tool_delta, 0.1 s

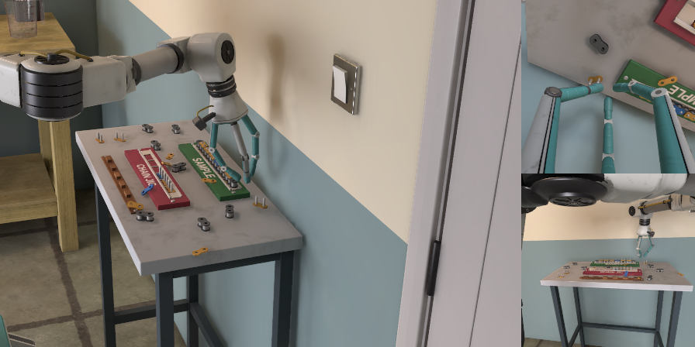R -14 690 1558, 24 97 10, -29 -2 96, 19, tips 0 -16 200, 13 8 200, -14 8 199. Base. Camera 756, 1 40 92, 100 -3 0

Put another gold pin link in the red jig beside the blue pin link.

R484480517500496517499t500500500i500500500m500500500
